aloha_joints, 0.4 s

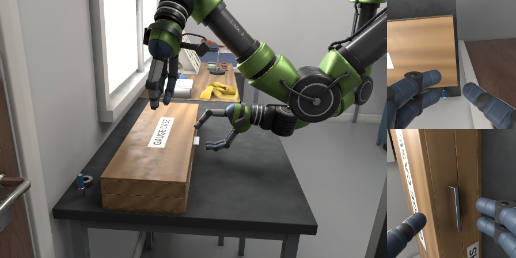R joints -39 -11 99 -105 -40 -77, 548 -29 76, 85 0 -53, -53 1 -85, 53, tips 0 -36 145, 12 34 146, -12 35 147. L joints -3 36 99 -43 -113 -120, 645 255 268, 13 -2 -99, 19 98 0, 23, tips 0 21 145, 12 -19 147, -12 -19 147. Torso joints 678. Base. Camera 550 913 464, 3 -93 -36, -100 -5 3
[-0.059, 0.624, 1.720, -0.753, -1.976, -2.091, 0.18, 0.000, 0.021, 0.145, 0.012, -0.019, 0.147, -0.012, -0.019, 0.147, -0.679, -0.189, 1.725, -1.832, -0.706, -1.343, 0.42, 0.000, -0.036, 0.145, 0.012, 0.034, 0.146, -0.012, 0.035, 0.147, 0.678, 0.000, 0.000, 0.000]

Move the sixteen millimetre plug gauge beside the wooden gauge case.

[-0.059, 0.624, 1.720, -0.752, -1.976, -2.091, 0.18, 0.000, 0.021, 0.145, 0.012, -0.019, 0.147, -0.012, -0.019, 0.147, -0.787, -0.202, 1.737, -1.802, -0.810, -1.380, 0.42, 0.000, -0.036, 0.145, 0.012, 0.034, 0.146, -0.012, 0.034, 0.147, 0.678, 0.021, -0.017, 0.000]
